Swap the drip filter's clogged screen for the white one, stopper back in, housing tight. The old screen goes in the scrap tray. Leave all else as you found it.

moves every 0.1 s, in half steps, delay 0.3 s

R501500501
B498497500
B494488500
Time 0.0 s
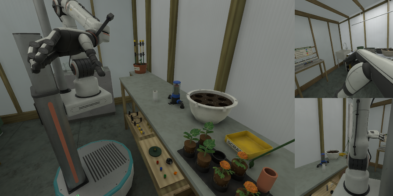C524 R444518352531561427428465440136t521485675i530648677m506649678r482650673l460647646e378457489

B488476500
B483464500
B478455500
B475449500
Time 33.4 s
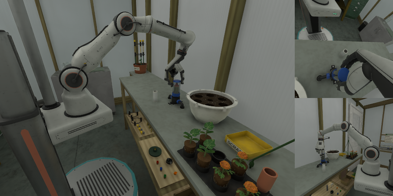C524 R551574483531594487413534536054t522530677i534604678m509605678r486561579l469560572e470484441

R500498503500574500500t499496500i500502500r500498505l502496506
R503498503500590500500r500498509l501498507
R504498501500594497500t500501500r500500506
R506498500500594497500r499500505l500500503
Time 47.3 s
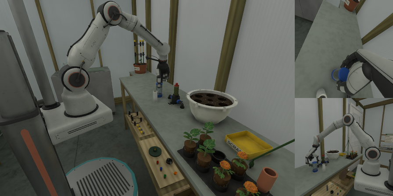C524 R523589516496595471514530594050t522531676i534603678m508602678r485561579l469560572e453473446

R499494499t500498500i500502500m500503500
R499474499t500496500i500504500m500505500
R499448499m500503500
R499420499t500498500
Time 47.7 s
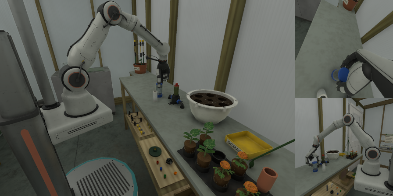C524 R523589516495595471516530594054t522529676i534604678m508604678r485561579l469560572e453472446

R500404500t500499500m500501500r500497504l501497504
R504404496500504500500t500499500i500501500r501498504l500498504
R507418490501512499500r501497509l500497508
R516444479501524496500r501499506l500499504
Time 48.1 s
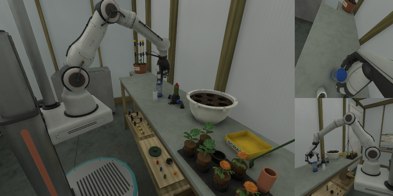C524 R523579516496596471516529594061t522525676i534608678m508608678r485561579l469560572e450470444

R523466469503536494500r500499504l501500502
R527486465504544493500r499500503l501500502
R528496463506548492500r499500503
R528500460506548492500
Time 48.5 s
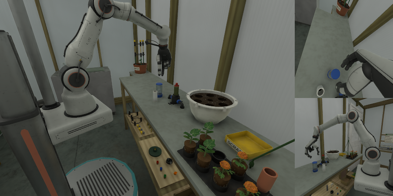C524 R525562514495596473525528593063t522525676i534609678m508609678r486558588l469556580e445465440

R528500460504546490500r500500503l500500502
R528500460504546490500l501500502
R528502460504548490500l501500502
R528502460504548490500
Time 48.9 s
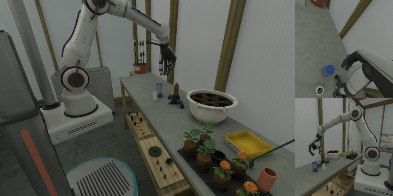C524 R531561506491597480557522579063t522525676i534609678m508609678r486558591l469556582e440462434

R528500463503548489500l500499501
R527500462503548489500
R527500462504548490500
R527502462504548490500
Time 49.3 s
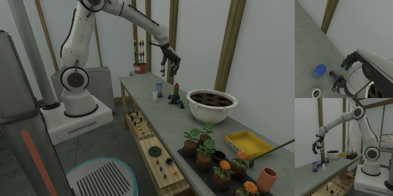C524 R537561500491599487580516558063t522525676i534609678m508609678r486558593l470556584e437460431

R527502462503548489500
R527502462501546490500
R525500466503544492500
R518500473501534493500
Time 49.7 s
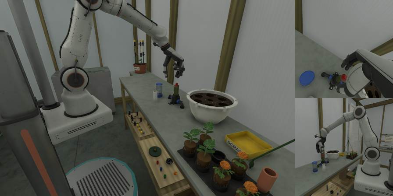C524 R544562491494600495597507521063t522525676i534609678m508609678r486558593l469555584e435459430

R511500480500524494500
R506500489499512496500
hold
hold
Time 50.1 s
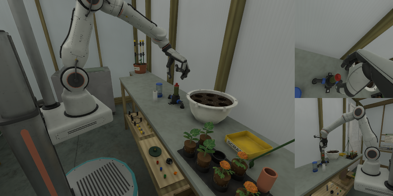C524 R550562484498600500600502490063t522525676i534609678m508609678r486558593l469555584e436460431

hold
Rt499502500i499497500m500497500
R497504500t499508500i499491500m500491500
R499508501t500511500i500488500m500488500
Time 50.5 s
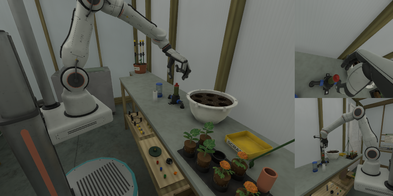C524 R551562483500600500599500485063t522525676i534609678m508609678r486558593l469555584e437460431

R500510500t500511500i500488500m501488500
R499508499t500509500i500487500m501488500
R499510499t500509500i500493500m500489500
R497510500t500509501i500494500m500494500
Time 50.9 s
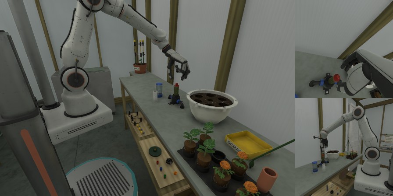C524 R551563484500600499599500485048t521531676i533601678m508601678r486558593l469555584e437460431

R499510499t500500499i500497499m500498499
R499510499t500506498i499493498m500495498r500500498l501501498
R499510499t500500499i500499500m500499500r500499500l501500500
R499510499t500508499i500498500m500497499r500500499l501500499
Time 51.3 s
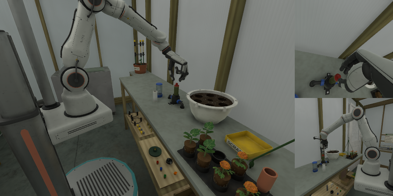C524 R551566484500600499599500485024t522543677i534589678m509587678r486558593l469555584e438460432

R499510499t501513497i499496499m499496498r500500496l500501497
R497510497t502518495i499492497m499493497l501501496
R497508497t500495502i501502501m500503502r500500502l500500502
R499508499t499493503i501503502m500503502r500500503l500499503
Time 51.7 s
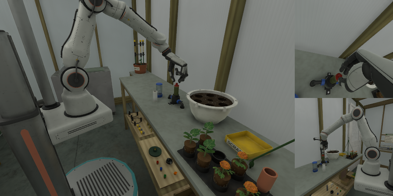C524 R551568484500600499599500485018t522546675i533586678m509585677r486557593l470555584e439461433

R499508499t498488504i501506502m501506502r500500503
R499510499r500500501l500500501
R499508499t500497501r500500501
R499506499
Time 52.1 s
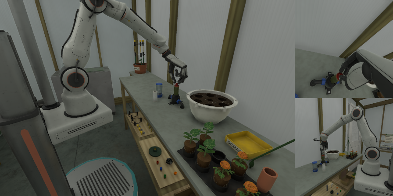C524 R551571484500600500599500485011t522551675i534584678m509584677r486557592l470556583e439461433

R499506499
R499506499
R499508499m500500501
R497510497
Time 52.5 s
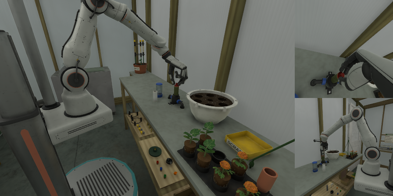C524 R551573484500600499599500485018t521547677i534586678m509587677r486557593l469555584e440462434

R497498497m500501502
Rm500502502
hold
R499500499m500502501
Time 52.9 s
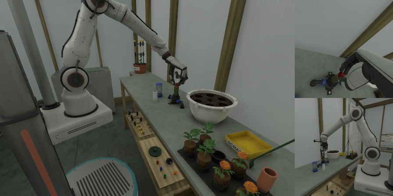C524 R551573484501600500599499485018t521546677i534586678m509585676r486557594l469555584e441462434

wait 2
R497498497501498501500t500505500i500496500m500496501
R497496497t500506500m500495500
R497496497501498501500t500506500i500495500m500494500
Rt500500499i500495500m500494499
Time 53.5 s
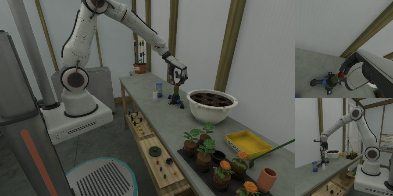C524 R551573484500600499599500485018t521547677i534586678m509586678r486557594l469555584e440462434

Ri500495500m500499499
Rt500506499i499499500m500498499
Rt501513497i499499499m499496498r500500497l501500498
Rt501514496i499498498r500500496l501501496
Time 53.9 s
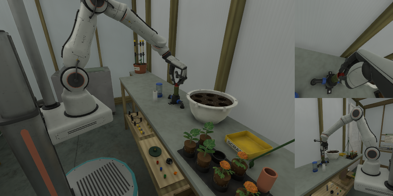C524 R551573484499600500599501487009t522550677i534581678m509581679r486557594l469555584e440462433

Rt501513496i499496498m500494497r500500496
Rt501510497m500495498r500500496l501501496
Rr500500496l501501497
Rt500509497r500501496l501501497
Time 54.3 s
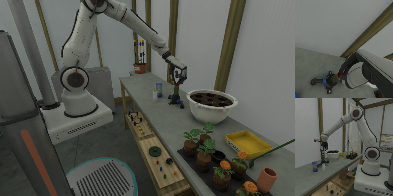C524 R551573484499600500599501487006t522553676i534581678m508580678r486557590l470556581e440462433

R499496499r500501496l500501497
R499492499
R499484499r500501496l500501497
R499474499t500510497i499494498m500494497r499501496l500501497
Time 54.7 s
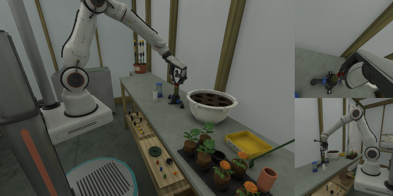C524 R551573484499600500599501487006t522553676i533581678m509580678r486558586l470557577e440462433

R499464499500502500500t500512497
R499464499500504500500t500513496i499493498m500493497r499502498l500501498
R499480499500504500500t500509497i499495498m500495498
Rr500502499
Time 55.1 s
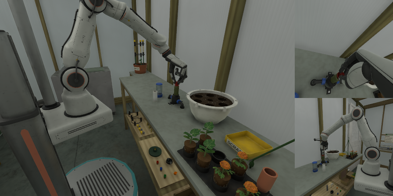C524 R551569484499600500599501486006t522553676i534581678m509580678r486559581l469559573e439461432

hold
hold
R484498482500502500500
R470498462499506499500
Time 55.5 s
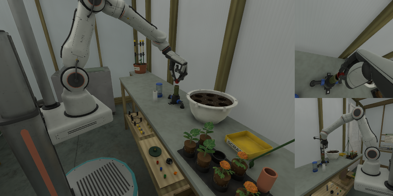C524 R551565484499600500599501484006t522553676i534581678m509580678r486561580l469560572e438460432

R453498442500510497500
R445508431500514497500t500510497m499494497
R445530431499516499500
R453556442499518499500t500511497i499495498
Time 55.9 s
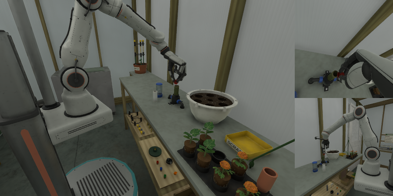C524 R547565478500600500598500481006t522553676i534581678m509580678r486561580l469560572e435459430

R467580459499518499500t500512496i499494498m500494497
R477592472496516499500t500514496i498493498m500493497
R484598479496514499500t500511497i498494499m500494498
R486594483499512499500t500513496i498494498m500493497
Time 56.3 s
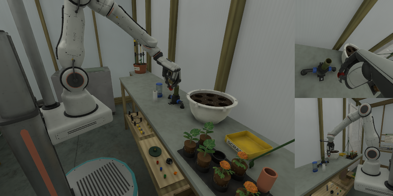C524 R537572466502600500596498471006t522553676i534581677m508580678r486561580l469560572e427456424

R487584487499510499500i499493497
R493566493
R497544497
R499526499
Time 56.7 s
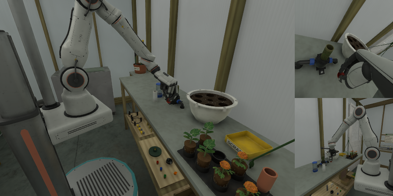C524 R533595461503600499592497460006t521553676i533580678m509580678r486561580l469560572e435459430

R499510499
Rt500509498i499496499m500495498
hold
hold
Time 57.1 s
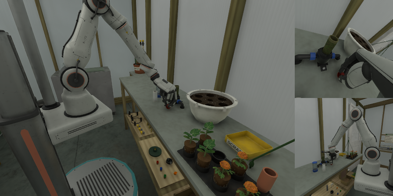C524 R533604460503600498591497459006t521553676i534580677m509580678r486561580l469560572e442462434

Rt500509497
R500502500
R500506500
R499508499
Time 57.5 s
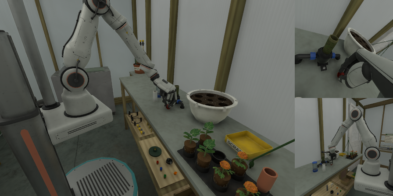C524 R533604460503600498591496459006t521553677i534581678m509580678r486561580l469560572e442463434

R499498499t500510497i498494498m499493497
Rt500511497
hold
hold
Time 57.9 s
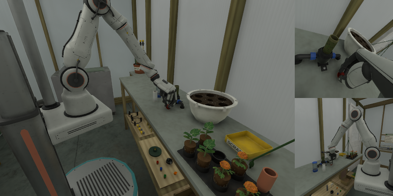C524 R533605460503600498591496459006t521553676i534581678m509580678r486561580l469560572e442463435

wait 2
Rt499495500i500503500m501503500
Rt500497499
Rt501497499i499503500m501503500
Rt501496499i500503500m501503500
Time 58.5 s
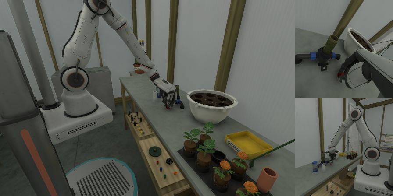C524 R533604460503600498591496459006t521553677i533580678m509580678r486561580l469560572e442463434

Rt499492500i501503500m500503499
Rt498493501i500502500m499504500
Ri499501501m499504500
Ri498500500
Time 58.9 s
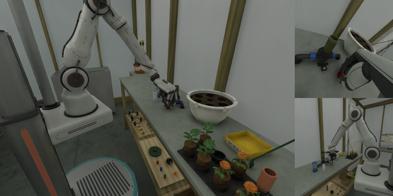C524 R533604460503600498591496459013t522549676i533584678m510583678r486561580l469560572e442463434

Rm499504500
Rt499500500i498500500m499504500
Rm499504500
Rm498505500
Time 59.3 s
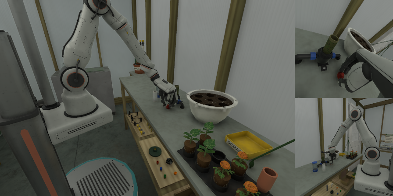C524 R533604460503600498591496459024t520542677i532586678m509588678r486561580l469560572e442463434

R499494499t502499500i503506500m501501500r500497510l501497509
R499476499t502493500i503512500m501505500
R499450499t502492500i503512500m502505500
R499420499i501507500r500500503
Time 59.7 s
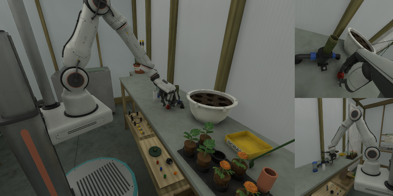C524 R533604460503600498591496459027t519542677i530586678m507593678r486561580l469560572e442463434

R499402499r500500503l500500502
R499392499r500500503l500500502
R499394501r500500503l500500502
R506406508503502497500r500499502l501499502
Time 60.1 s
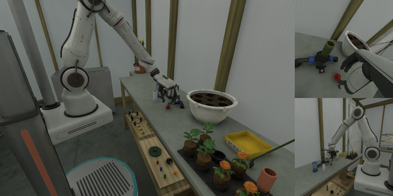C524 R533595460504600498591496459043t521535677i534599678m509599678r486558590l470557581e436460430

R514424520506504494500
R530456538511508486500
R547484558517514477500
R557504571520516472500
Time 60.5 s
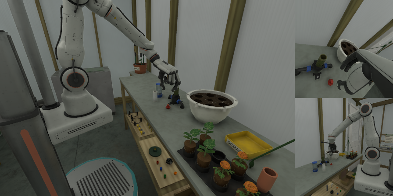C524 R533572461505600499591495458044t521534677i534599678m509599678r486557593l469556584e424455423

R558510572520516472500
R542522557517512477500
R528536537511508483500
R513546518507502490500
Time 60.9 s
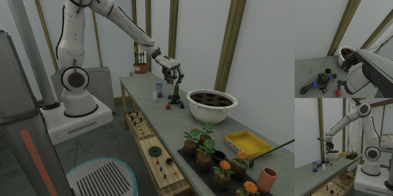C524 R543567473520598509585487449044t521534677i534599678m509599678r486557594l470555584e428457427

R506550506504500496500
R500546497
R497538497
R497522497
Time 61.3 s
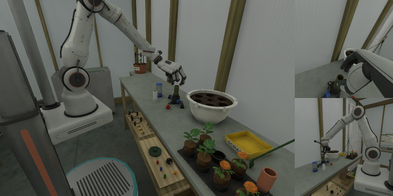C524 R551574483532594516580483443044t521534677i534599678m509599678r486557594l470555584e436461435

hold
hold
hold
R499498499t500505500i500494500m500495500
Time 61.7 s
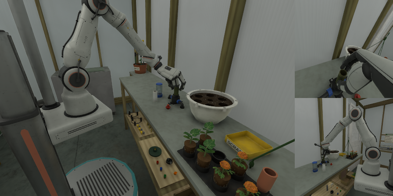C524 R551582483532593517580483443044t521534677i534599678m509599678r486557594l470555584e440463438

hold
Rt500505500i500494500m500495500
Rt500504500i500494500m500495500
Rt500499500i500494500m500495500
Ri500494500m500495500
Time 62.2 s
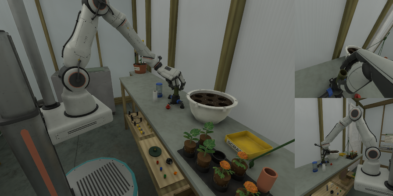C524 R551582483532593517580483443036t521537677i534594678m509596678r486557594l470555584e440463438

Ri500499500m500495500
Rm500495500
Rm500495500
Rt500508499i499494499m500497499
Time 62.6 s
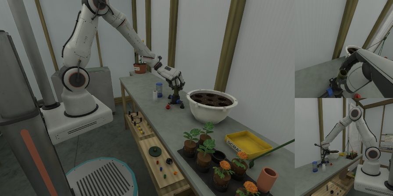C524 R551582483532593517580483443031t521538677i534589679m509590678r486557594l470555584e440463438

Rt502523494i498487496m499491495r500501497l500501497
Rt503537488i497481493m499484492r500500496l501500496
R499494499t504538487i497481493m499483492r500500496l501501496
R499484499t503529491i497485495m499487494r500500496l501501496
R500470497r500500496
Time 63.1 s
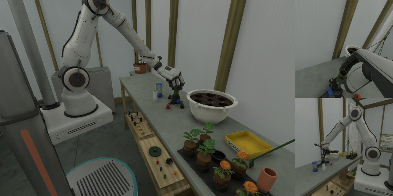C524 R551582483532593517580483443026t521539677i534587678m509586678r486557593l470556584e440463438

R500458497t504534488i497484494m499486493r500501496l500501497
R504442490499502499500t504538486i497482493m499485492r500501496l500501497
R510422476499506499500t504539485i497481492m499484492r500501496l500501497
R517414460497508500500i497481493r499501496l500501497
